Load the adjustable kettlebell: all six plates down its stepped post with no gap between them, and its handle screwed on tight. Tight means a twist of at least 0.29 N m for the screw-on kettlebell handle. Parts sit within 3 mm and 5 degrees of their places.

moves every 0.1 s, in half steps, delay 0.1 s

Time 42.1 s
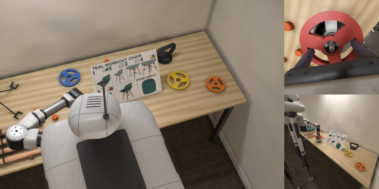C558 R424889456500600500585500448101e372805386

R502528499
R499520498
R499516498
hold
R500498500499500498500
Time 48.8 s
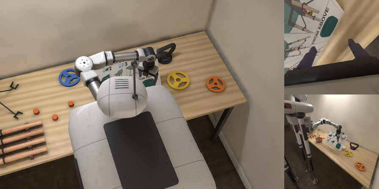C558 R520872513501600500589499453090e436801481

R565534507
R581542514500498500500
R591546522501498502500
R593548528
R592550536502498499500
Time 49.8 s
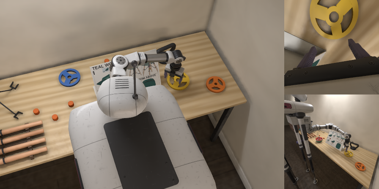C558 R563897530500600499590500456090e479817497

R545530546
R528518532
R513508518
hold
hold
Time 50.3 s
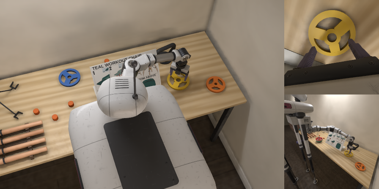C558 R572903539500600499590500456090e494824497

hold
hold
R502518499501498502500
R504536499
R504546499
R502544499
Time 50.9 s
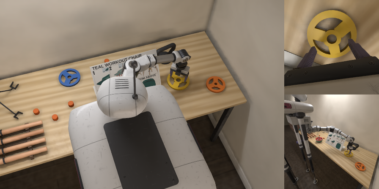C558 R572907539500600500590500457090e495826496

R500538500
R501532502
R503518503
R502506506
hold
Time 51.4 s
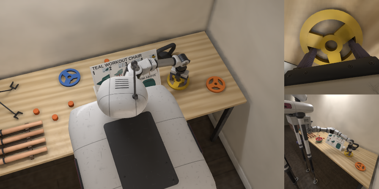C558 R572916539499600500590501457090e497831496

R501500504
hold
hold
hold
R501502504502500499520
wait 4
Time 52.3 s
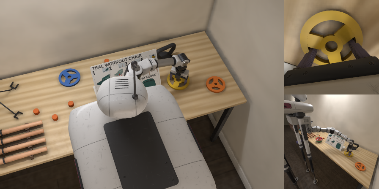C558 R573916539500600500590500457092e498831495

R500498500
R500486500
R499468498
R500434500502498499500
R500406500
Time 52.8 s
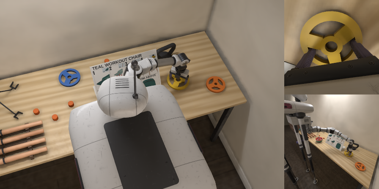C558 R572915539500600500590500457097e497830496

R496394498
R491390492
R476392484
R456400474
R437416464
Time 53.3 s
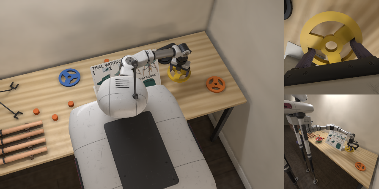C558 R570889538500600501591500458097e490816497

R426428458
R420438453500498500500
R417440453
R417442453
R417442453
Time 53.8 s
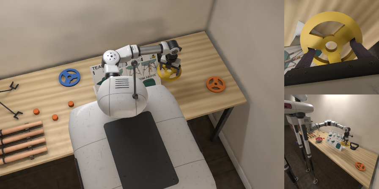C558 R550872527501600501591500458097e466803494

R416442451498498501500
R416442451e416470459
R417444453
R416448451
R414452450499498498500
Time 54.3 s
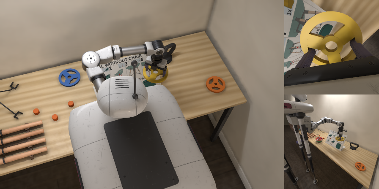C558 R528858514500600501591500459097e443794483

R411456450
R410464448
R409472450498498501500
R407480448
R406486447e423514411
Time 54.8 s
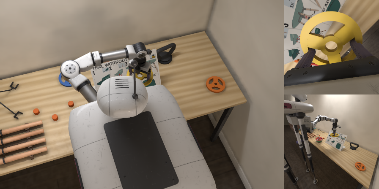C558 R504849500500600501592500460097e421790464

R406496447500498500500
R406504449
R406512449
R409518450
R411524450500498500500
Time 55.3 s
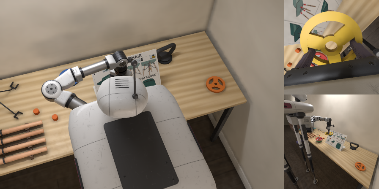C558 R479851486500600501592500461097e402796438

R411530450
R413534451
R413534451500498500500e483552377
R413534451e495554378
R413534451
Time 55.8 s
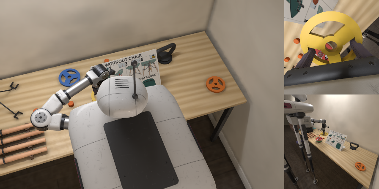C558 R455861472500600501592500462097e394809406

R413534451500498500500
R416534451
R421532455
R428526459500498500500
R445518471
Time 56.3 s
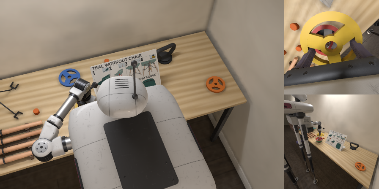C558 R432872459500600501593500463097e399820375

R465508480
R485500492
hold
hold
R500492500
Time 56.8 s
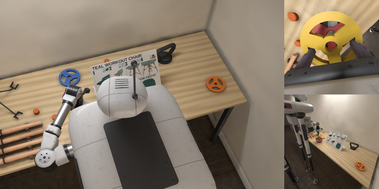C558 R424876455501600501593500463097e402823366

hold
hold
R500510503
R501532504
R501550504
R500558500
